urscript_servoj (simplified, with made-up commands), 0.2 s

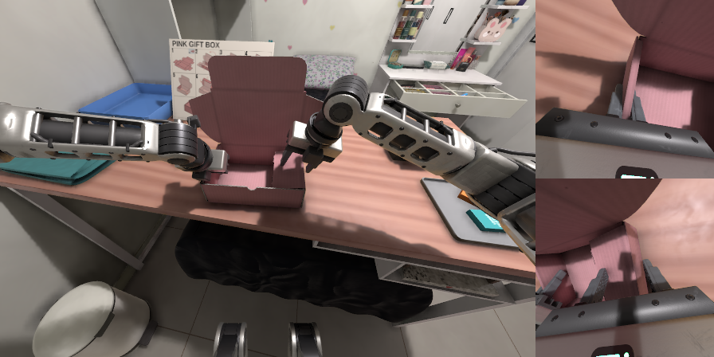R joints 69 34 -64 108 66 -88 73, 477 -77 72, 31 24 -92, -8 -96 -27, 62. L joints 98 43 -112 116 53 -63 81, 500 148 29, 56 -4 -83, -8 -100 -1, 9. Torso joints 360. Base. Head 0 46. Camera 120 0 384, 70 0 -72, 0 -100 0
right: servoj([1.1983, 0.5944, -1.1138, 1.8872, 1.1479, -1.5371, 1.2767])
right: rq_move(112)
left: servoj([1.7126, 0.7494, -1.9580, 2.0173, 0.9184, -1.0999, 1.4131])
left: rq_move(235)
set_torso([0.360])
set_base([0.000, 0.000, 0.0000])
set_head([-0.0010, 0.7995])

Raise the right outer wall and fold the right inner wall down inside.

right: servoj([1.2233, 0.5553, -1.1999, 1.9198, 1.0100, -1.6017, 1.3349])
right: rq_move(126)
left: servoj([1.7028, 0.7463, -1.9639, 2.0116, 0.9104, -1.0941, 1.4166])
left: rq_move(255)
set_base([0.000, 0.000, -0.0002])
